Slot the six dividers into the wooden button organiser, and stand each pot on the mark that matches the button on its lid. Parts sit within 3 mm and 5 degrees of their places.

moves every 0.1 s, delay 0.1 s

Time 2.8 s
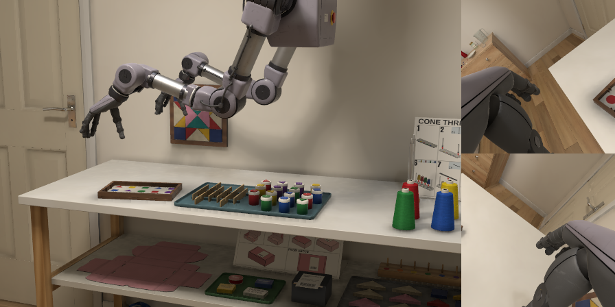C512 R441592878500600500406500535096t515488623i526605624m505606625r484606622l460602603e530567832 L396595769500600500594500465096t515512623i526395624m505394625r484394622l460398603e495565743

hold
B500501499
B499503495
B497506489
B496509484
B495513479
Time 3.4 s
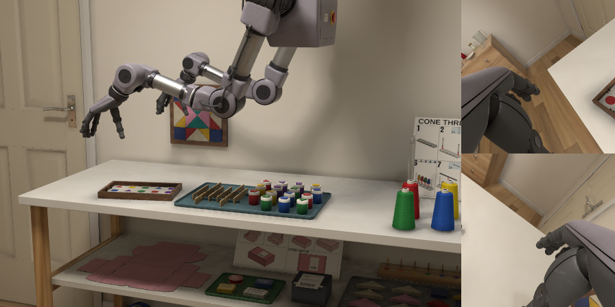C512 R443592879500600500407500537096t515488623i526605624m505606625r484606622l460602603e531567831 L396595770500600500593500463096t515512623i526395624m505394625r484394622l460398603e495565743

B494516474
B493519469
B492521465
B491524460
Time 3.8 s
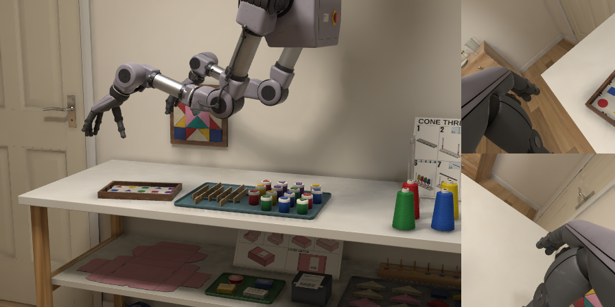C512 R452592879500600500410500544096t515488623i526605624m505606625r484606622l460602603e537567825 L397595775500600500590500456096t515512623i526395624m505394625r484394622l460398603e493565740

B491527455
B490530451
B489532447
B488534444
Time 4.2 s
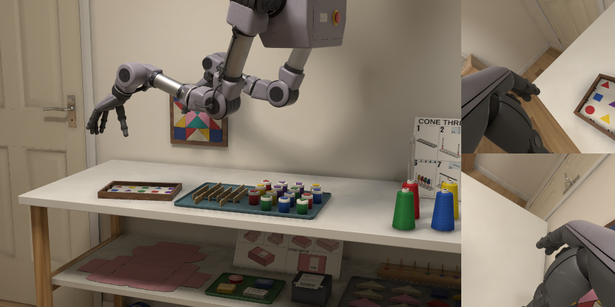C512 R468592880500600500417500556096t515488623i526605624m505606625r484606622l460602603e544567814 L399595784500600500583500444096t515512623i526395624m505394625r484394622l460398603e490565736

B487537439
B487539436
B487541432
B486544428
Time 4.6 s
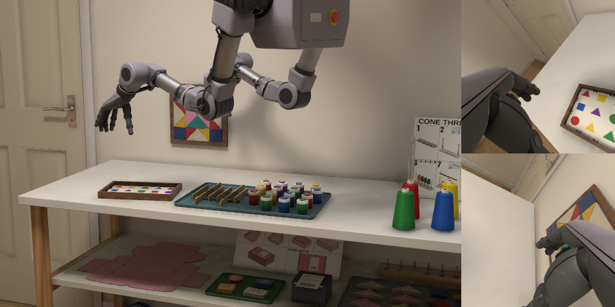C512 R489592876500600500429500570096t515488623i526605624m505606625r484606622l460602603e552567798 L404595794500600500571500430096t515512623i526395624m505394625r484394622l460398603e484565731

B485545426
B485546424
B485548421
B484549420
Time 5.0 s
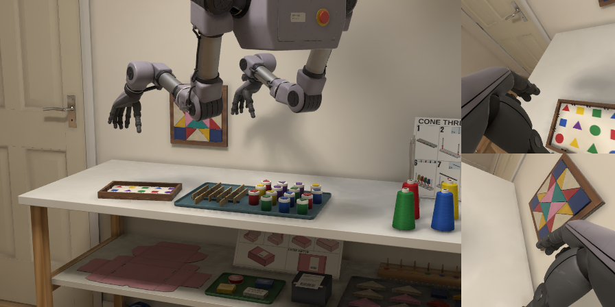C512 R514592867500600500446500584096t515488623i526605624m505606625r484606622l460602603e558567776 L413595806500600500554500416096t515512623i526395624m505394625r484394622l460398603e476565726

B484550418
B484551416
B484552415
B483553414
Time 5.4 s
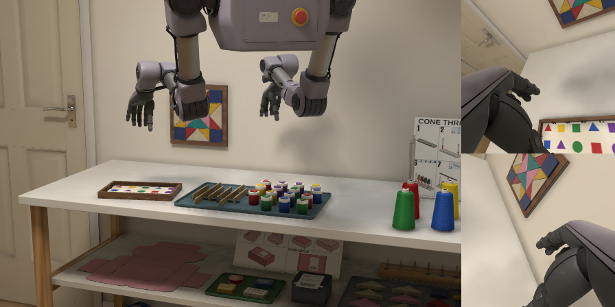C512 R538592850500600500469500595096t515488623i526605624m505606625r484606622l460602603e558567751 L425595817500600500531500405096t515512623i526395624m505394625r484394622l460398603e467565724

B484551417
B484552414
B484551416
B483552415
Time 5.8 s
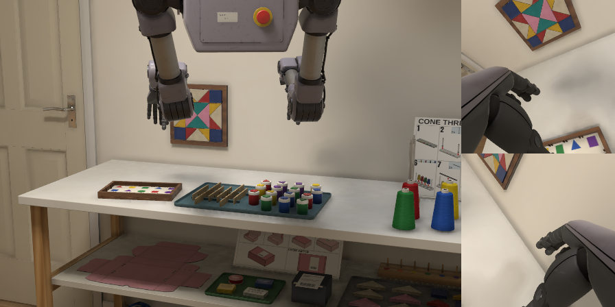C512 R558592827500600500495500600096t515488623i526605624m505606625r484606622l460602603e552567726 L440595824500600500505500400096t515512623i526395624m505394625r484394622l460398603e456565723

B484550419
B485548420
B485549419
B484548420
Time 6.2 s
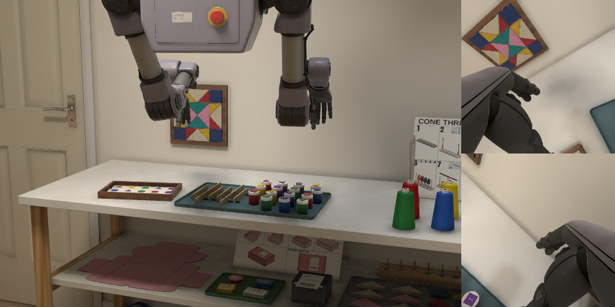C512 R571592800500600500520500598096t515488623i526605624m505606625r484606622l460602603e540567704 L457595827500600500480500402096t515512623i526395624m505394625r484394622l460398603e446565725

B485546425
B485544428
B486543430
B486541432
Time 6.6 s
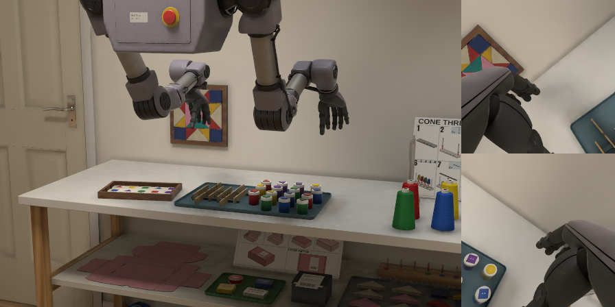C512 R577592773500600500543500590096t515488623i526605624m505606625r484606622l460602603e523567687 L472595826500600500457500410096t515512623i526395624m505394625r484394622l460398603e438565730

B487539436
B488537439
B488535442
B489532447
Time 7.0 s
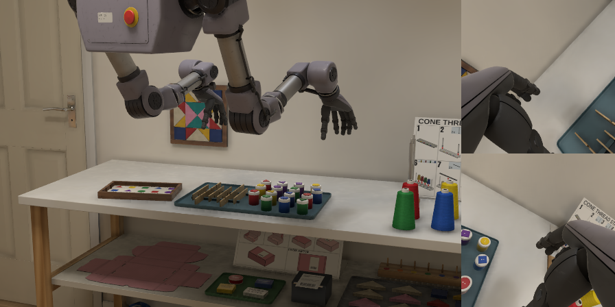C512 R576592749500600500560500580096t515488623i526605624m505606625r484606622l460602603e507567676 L484595822500600500440500420096t515512623i526395624m505394625r484394622l460398603e432565735

B490529452
B491526456
B491524460
B492521465
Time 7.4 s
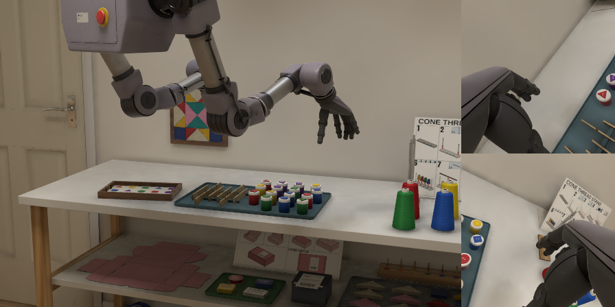C512 R573592732500600500571500570096t515488623i526605624m505606625r484606622l460602603e493567670 L493595818500600500429500430096t515512623i526395624m505394625r484394622l460398603e428565739

B493518470
B494515474
B496512480
B497509485
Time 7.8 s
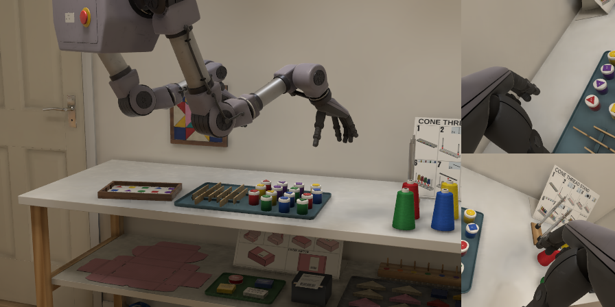C512 R569592721500600500578500563096t515488623i526605624m505606625r484606622l460602603e484567667 L498595815500600500422500437096t515512623i526395624m505394625r484394622l460398603e426565743

B498506490
hold
hold
L500510496501506499500t500499500i500501500m500501500r500501500
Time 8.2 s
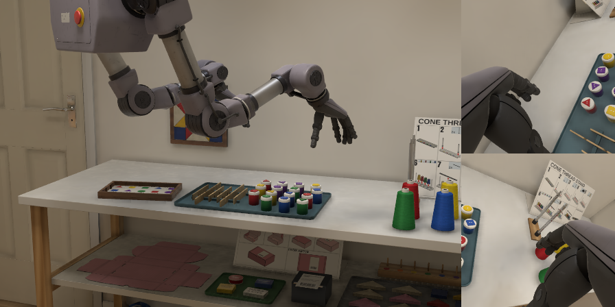C512 R568592717500600500580500560096t515488623i526605624m505606625r484606622l460602603e481567667 L500595813500600500420500440096t515512623i526395624m505394625r484394622l460398603e425565744

L499520491501513498500t500496501i500504501m500504500r500504500l501503502
L498526488501516498500t500493501i499507501m500508500r501507500l501505503
L499526489501517498500t500491501i499509501m500510500r501509500l502507504
L499526489501518498500t500490500i499510500m500510500r501510500l502508504
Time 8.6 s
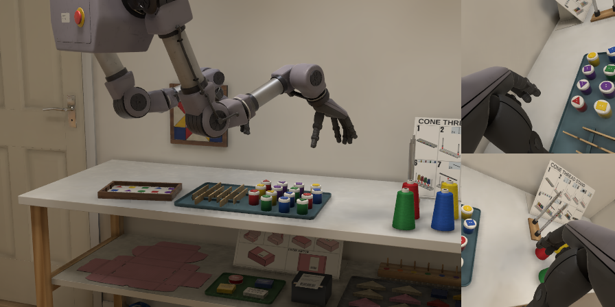C512 R568592718500600500580500560096t515488623i526605624m505606625r484606622l460602603e481567667 L500603810502600501412503453094t515508624i525399625m505398625r484398622l461401605e421567743

L499528488501518498500t500490500i499510500m500510500r501511500l502509503
L499528488500517497500t500489500i499510500m500511500r501511500l502509502
L499526488500517497500t500489500i499510500m500511500r501511500l502509501
L499526489500517497500t500489500i499510500m500511500r501511500l502507499
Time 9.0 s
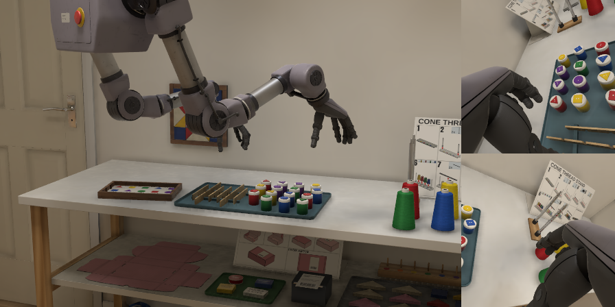C512 R568592717500600500580500560096t515488623i526605624m505606625r484606622l460602603e481567667 L500615805506600501402506479068t515495624i524412626m505411625r486412622l464414610e416569744

L499527489500517497500t500489500i499510500m500511500r501511500l501506499
L499526489500517497500t500490500i499511500m500511500r501511500l501507499
L499526490500517498500t500490500i499511500m500511500r501511500l502508500
L499528491499518498500t500490500i499511500m500511500r501511500l502510500
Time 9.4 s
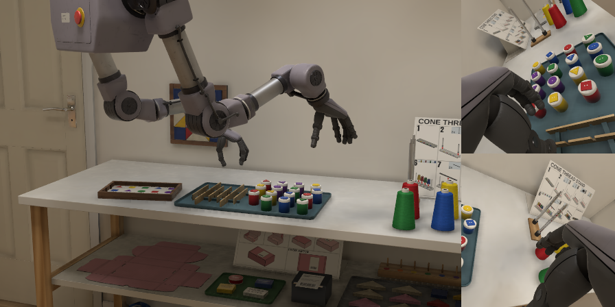C512 R568592717500600500580500560096t515488623i526605624m505606625r484606622l460602603e481567667 L499626800510599500401510505041t515482624i523425626m505426625r487426622l466423610e414569748

L499528494499517498500t500490500i499507500m500510500l502510500
L500526497499514498500t500491500i499507500m500505500r500505500l501505500
L500522499499511498500t500496500m500504500r500504500l501505500
L500512500500506499500t500501500m500501500
